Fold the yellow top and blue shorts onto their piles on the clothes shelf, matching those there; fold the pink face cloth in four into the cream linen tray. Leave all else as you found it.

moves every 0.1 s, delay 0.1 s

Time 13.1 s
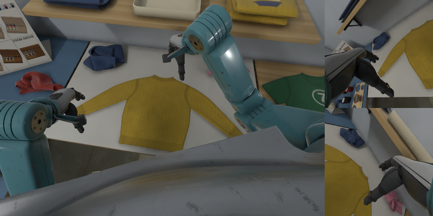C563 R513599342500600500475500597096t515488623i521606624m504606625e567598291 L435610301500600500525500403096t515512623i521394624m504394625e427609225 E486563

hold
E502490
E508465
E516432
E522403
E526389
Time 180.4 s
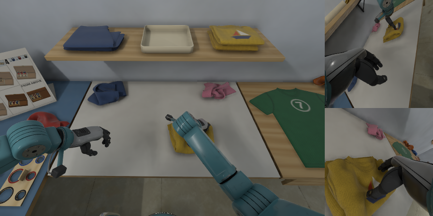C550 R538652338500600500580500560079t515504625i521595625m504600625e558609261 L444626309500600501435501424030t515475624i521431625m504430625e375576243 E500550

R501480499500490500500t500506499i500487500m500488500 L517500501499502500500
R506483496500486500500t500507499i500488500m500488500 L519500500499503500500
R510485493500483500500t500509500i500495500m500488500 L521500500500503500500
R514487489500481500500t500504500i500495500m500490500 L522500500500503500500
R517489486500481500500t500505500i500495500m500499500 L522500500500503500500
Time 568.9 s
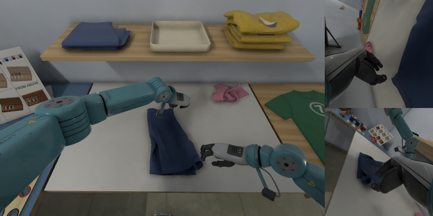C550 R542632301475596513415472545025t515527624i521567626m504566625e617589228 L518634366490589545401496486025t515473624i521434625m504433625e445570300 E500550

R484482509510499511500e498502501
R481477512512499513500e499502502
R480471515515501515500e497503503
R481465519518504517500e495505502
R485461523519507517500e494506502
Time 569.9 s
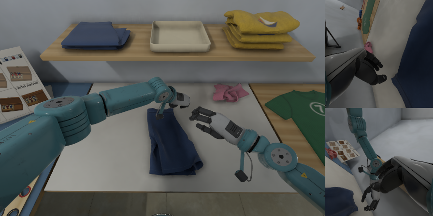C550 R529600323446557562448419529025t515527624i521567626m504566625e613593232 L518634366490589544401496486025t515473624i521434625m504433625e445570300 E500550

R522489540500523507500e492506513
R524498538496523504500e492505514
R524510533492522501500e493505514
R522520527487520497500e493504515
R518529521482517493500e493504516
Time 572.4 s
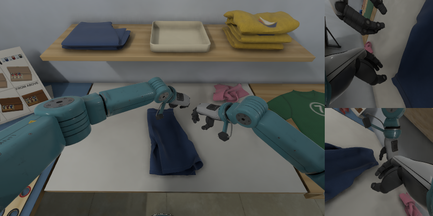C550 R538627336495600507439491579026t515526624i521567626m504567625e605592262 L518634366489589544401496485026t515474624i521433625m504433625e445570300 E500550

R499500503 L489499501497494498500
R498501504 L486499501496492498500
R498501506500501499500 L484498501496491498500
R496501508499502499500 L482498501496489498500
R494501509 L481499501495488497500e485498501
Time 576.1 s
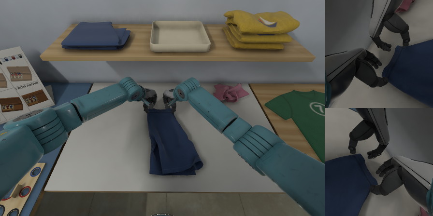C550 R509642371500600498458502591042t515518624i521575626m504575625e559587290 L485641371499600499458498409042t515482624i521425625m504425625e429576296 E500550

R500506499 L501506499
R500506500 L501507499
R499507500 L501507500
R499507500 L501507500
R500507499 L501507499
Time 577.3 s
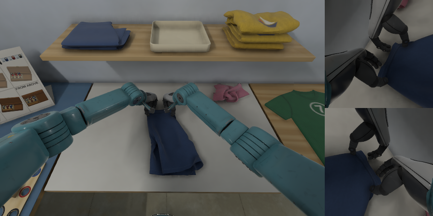C550 R509647370501600498458502591042t515518624i521575626m504575625e557587289 L486647370499600499458498409043t515482624i521425625m504425625e431578295 E500550

R500504500 L500504500t500500501
R500504500 L500504500
R500504500 L500504500
R500504500 L500505500t501499500
R500504500
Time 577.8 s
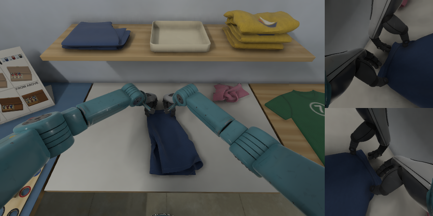C550 R509648371500600498458502591042t515518624i521575626m504575625e557587289 L486648371499600499458499409043t514482625i521425625m504425625e432579295 E500550

R500505499t501501501
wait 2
R501505500t502501500 Lt502498500
hold
Rt503501500 L500504500500500499500
R501504500
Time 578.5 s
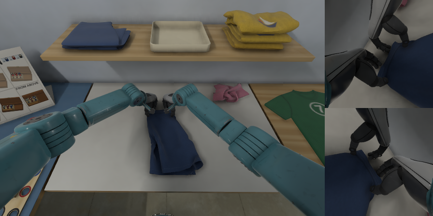C550 R509648371501600498458502591042t514518625i521575626m504575625e556587290 L486648371499600499458498409043t515482625i521425625m504425625e432579296 E500550

hold
hold
R501504499t501506500i500495500m500495500 L500504499t501494500i500505500m500505500
hold
R501504499i500494500m500495500 L499504499i500505500m500505500
R501504499t501506500i500494500m500495500 L499504499t501495500i500505500m500505500
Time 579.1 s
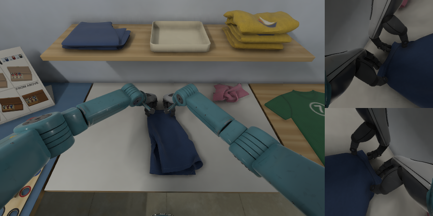C550 R509648371501600498458502591036t515520625i521571626m504571625e557587290 L486648371499600498458498409035t515479625i521429625m504429625e432579296 E500550

R501504499i500494500m500495500 L499504499t500495500i500505500m500505500
R501505499t501506500i500494500m500495500 Lt500495500i500505500m500505500
R501505499t501507500i500494500m500495500 L499505499t501494500i500505500m500505500
R502504499t501502500i500493500m500495500 Lt501494500i500505500m500505500
R502505499i500493500m500495500 L498505499t501494500i500505500m500505500
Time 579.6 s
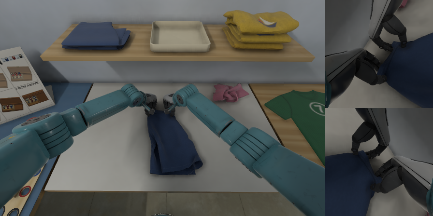C550 R509648370501600498458502591024t514524625i521563626m504563625e557588289 L486648370500600499458499409023t514475625i521436625m504436625e431579295 E500550

R501505499i500493499m500495500 L498505499t501494500i500505500m500505500
R501504499i500492499m500495500 Lt500493499i500505500m500505500
R502504498i500493500m500494500 L499505499t500493499i500505500m500505500
Ri500494500m500494500 L499505498t500499500i500506500m500505500
R502505498i500492498m500494500 L498504498i500506500m500506500
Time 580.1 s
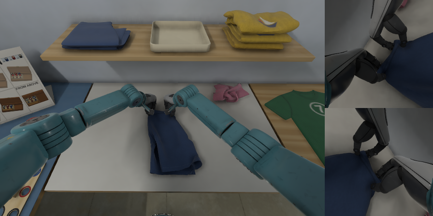C550 R509648369500600498458502591015t515525625i521554627m504555626e558588289 L486648369500600499458499409010t515469625i521444626m504443626e431579295 E500550

Rm500494500 Li500507500m500506500
Rm500494499 L498505499i500507498m500506499
Rt501512498i499493497m500497498 Lt500498500i500505499
Rt502521495i498487495m501496497 Lt501488497i499507498m500504498
Rt503527491i498484492m501494496 L498506499t502478493i499510495m500507496
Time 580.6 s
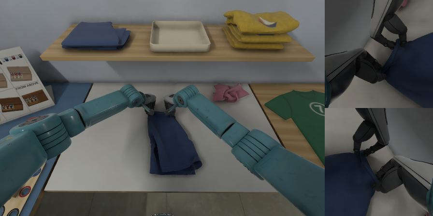C550 R509648369500600498458502591004t515528624i521548625m504548625e558589288 L485648369500600499458499409004t515469625i521452625m504449626e430579295 E500550

Lt502473490i498515493m501509495
R502505500i498484492
Rt503522492
R502505500m500494497
Rt502522492 Lt502475490i498514493
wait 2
R502501500 L498502500
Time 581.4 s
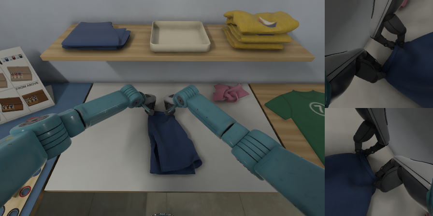C550 R509648369500600498458502591000t515532624i522547624m505546624e558589288 L485648369500600499458499409000t516466624i521453625m505452624e430579295 E500550

R502496500 L499497500
R502488500 L499489500
R501482499 L499482499
R500478498502500500500 L499479498501500500500
R500478497503500501500 L500479497502500499500
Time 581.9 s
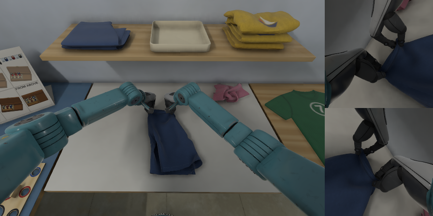C550 R510645368501600498458502591000t515532624i522547624m505546624e560589288 L485645369499600499458498409000t516465624i521453625m505452624e428578295 E500550

R501479496503500501500 L500479496503500499500
R500479494503500501500 L500479494503500499500
R500480492503500501500 L499480492503500499500
R500481491503500502500 L500481491503500499500t502476491
R501485492 L500485492502500499500
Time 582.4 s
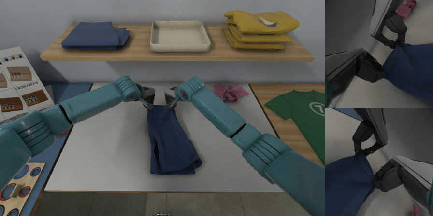C550 R510633366499600504458496591000t515533624i522547624m505546624e566591286 L485633366501600504458504409000t516465624i521453625m505453624e420576294 E500550

R500489494501499501500 L500489494501500499500
R500495497 L500494497
R500499499500500500500
R500500500 L500500500
hold
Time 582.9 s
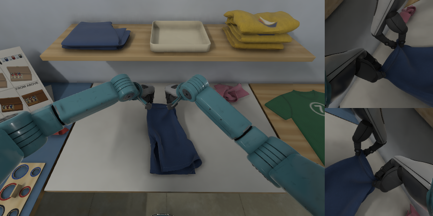C550 R510628364497600506458493590000t515533623i522547624m505546624e569592285 L485628364502600506458506410000t516465624i521452625m505452624e417576293 E500550

hold
R500497497501500500500 L500497497501500499500
R500494494502500501500 L500494494
R500491490503500501500 L500491490502500499500e490497497
R500488489503500501500 L500488488503500499500
R500485486503500502500 L499485486504500498500
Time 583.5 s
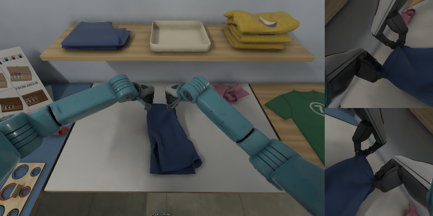C550 R510625361496600509458491590000t515533623i522547624m505546624e570593283 L485626361503600508458508410000t516464624i521452625m505452624e414576292 E500550

R500483484504500502500 L500483484504500497500
R500479482505500502500 L500479482505500497500
R500477481506500503500 L500477481506500497500
R500475481506500503500 L499476481506500497500
R500476481506500503500 L499475481506500497500
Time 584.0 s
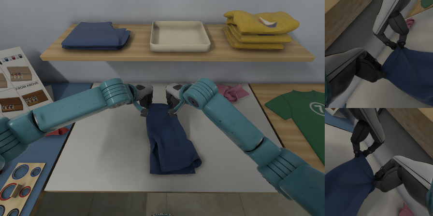C550 R509615353492598517459481589000t515533623i522547624m505546624e575596278 L485616353508598517459519411000t516464624i521452625m505452624e407576288 E500550

R500475482506500503500 L499475482506500497500
R501474482506500503500e510501496 L500474482506500497500
R501473483506500503500 L500473483506501497500
R500473483506499503500 L500473483507500497500e490494496
R500473484507499503500 L499472484507500497500
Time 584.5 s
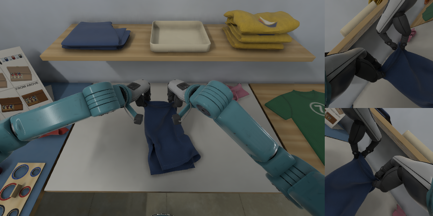C550 R509603345488595527460470587000t515533623i522547624m505546624e580598275 L485603345513595527460530413000t516464624i521452625m505452624e400575284 E500550

R500472485507500503500 L499472485507500497500m500507497
R500472487507500503500 L499472488507500497500
R501471490507500503500 L500472490507500497500
R501471492507500503500 L500471491507500497500
R501471492507500504500 L500471492507500497500
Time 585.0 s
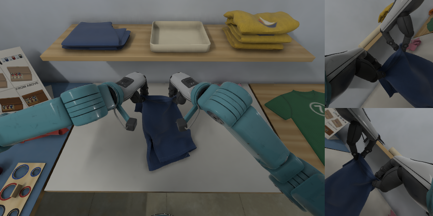C550 R509587337482590540462456581000t515533623i522547624m505546624e582598274 L485587337519590540462544419000t516464624i521452625m506453625e397573283 E500550

R500471492508500504500 L499471493508500496500
R500471493508500503500 L499471494508500496500e496492502
R500472495507500503500 L499473494507500497500
R500475496506500503500 L500475496506500497500
R500479497505500503500 L500478497505500498500
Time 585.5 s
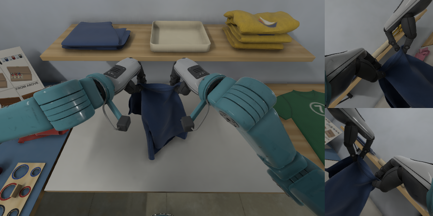C550 R509571334476582552465443574000t515533623i522547625m505546624e580596277 L485571334524582552465557426000t516464624i521452625m506453625e395570284 E500550

R500482498505500502500 L500482498505500498500
R500486499504500502500 L500486499504500498500
R500489500503500501500 L500489499503500499500
R500494500
L500498500
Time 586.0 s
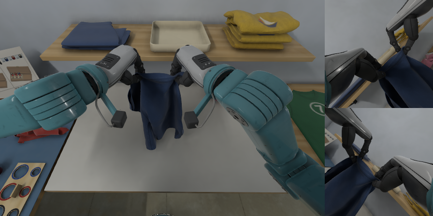C550 R509562333473577558467436570000t515533623i522547625m505546624e579594279 L485562333527577558468564430000t516464624i521452625m506453625e395568285 E500550

hold
hold
hold
hold
hold
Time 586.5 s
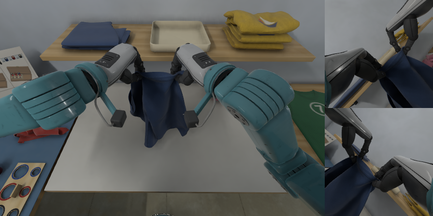C550 R509562333473577559467436569000t515533623i522547625m505546624e579594279 L485562333527577558467564431000t516464624i521452625m506453625e395568285 E500550

R501497500 L500498500
R500492499e498495497 L500493499e504504496
R500485499e495490494 L500485499e508504492
R500479499e494484492 L500479499e509499491
R500475499e493480494 L500475499501500500500e509493493
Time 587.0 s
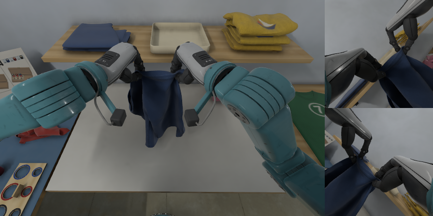C550 R509561334473576559467436569000t515533623i522547625m505546624e578595279 L485561334527577558467564431000t516464624i521452625m506453625e397571284 E500550

R500472500e493478497 L500472500e509489495
R500474500e494478497 L500473500e508487496
R500477500e497479496 L500476500e507487495
R500478500e498480495 L500479500e506487494
R500479500e498481494 L500479500e505486494
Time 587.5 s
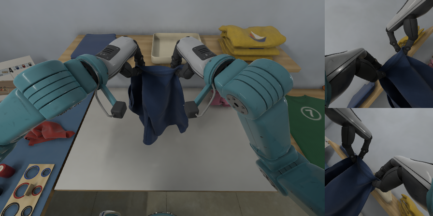C550 R509560337473577559467436569000t515533623i522547625m505546624e574595281 L485560337527576559467565431000t516464624i521452625m506453625e401577285 E500550

R500478500e497480495 L500478500e506485495
R500479500e498480495 L500478500e505485495
R500479500e498480495 L500480500e505486495
R500479500e498480495 L500479500e506486495
R500478500e497480496 L500478501e508487495
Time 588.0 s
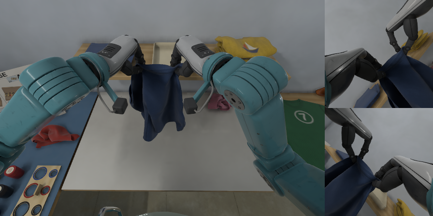C550 R509560339473577559467436569000t515533623i522547625m505546624e573596281 L485560339527576559467565431000t516464624i521452625m506453625e404581284 E500550

R500480501e497481494 L500480501e508488494
R500485501e498485491 L500486500e507491491
R500493500e498492492 L500493500e507498492
Re498499496 Le506503496
hold
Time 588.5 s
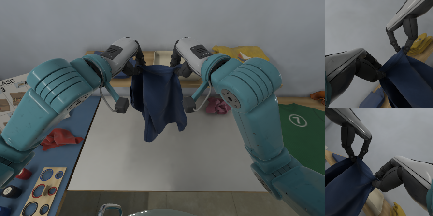C550 R509562341473577559467436569000t515533623i522547625m505546624e572598279 L485562341527576559467565431000t516464624i521452625m506453625e408587282 E500550

hold
hold
L500499499499500500500
hold
hold
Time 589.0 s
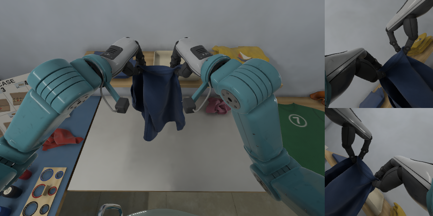C550 R509562341473577559467436569000t515533623i522547625m505546624e571598279 L485562341527577558467564431000t516464624i521452625m506453625e409587282 E500550

hold
hold
hold
hold
hold
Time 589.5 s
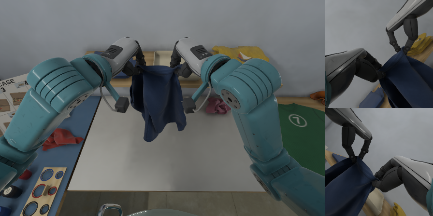C550 R509562341473577559467436569000t515533623i522547625m505546624e571598279 L485562341527577558467564430000t516464624i521452625m506453625e409587282 E500550

hold
hold
hold
hold
hold
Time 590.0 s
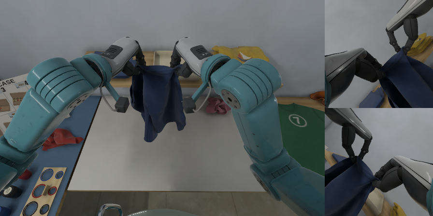C550 R509562341473577559467436569000t515533623i522547625m505546624e571598279 L485562341527577558467564430000t516464624i521452625m506453625e409587282 E500550

hold
hold
hold
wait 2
R500499502 L500500502 B499500500
R500499503 L500500503 B497500500
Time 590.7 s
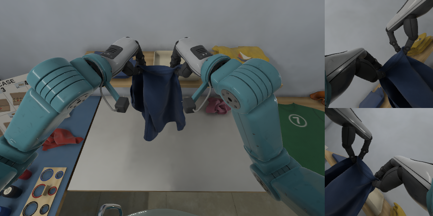C550 R509562341473577559467436569000t515533623i522547625m505546624e571598279 L485562341527577558467564430000t516464624i521452625m506453625e409587282 E500550

R500500505 L500499505 B495500500
R500500506 L499499506 B493500500
R500500508 L500499508 B492500500
R500499509 L500500509 B491500500
R500499511 L500500511 B490500500
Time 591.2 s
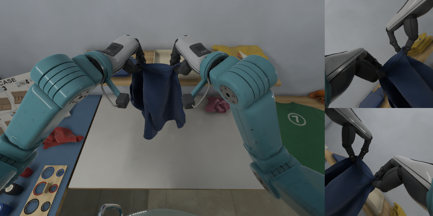C550 R509562343473577558467436569000t515533623i522547625m505546624e571598279 L485562344527577558467564430000t516464624i521452625m506453625e409587282 E500550

R500500512 L500500512 B488500499
R500500513 L500499513 B487500499
R500499514 L499499514 B486500500
R500499515 L499499515 B485500500
R500500516 L499500516 B485500500
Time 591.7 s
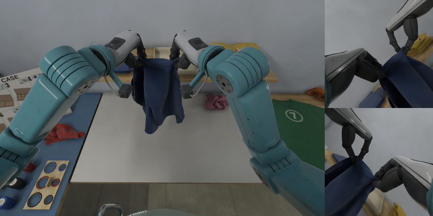C550 R509562350473577558467436569000t515533623i522547625m505546624e571596281 L485562350527577558467564430000t516464624i521452625m506453625e410585284 E500550

R500500516 L500500516 B484500500
R500500517 L500500517 B484500500
R500499517 L500499517 B484500499
R500499517 L499499517 B484500499
R500500517 L500500516 B484501500
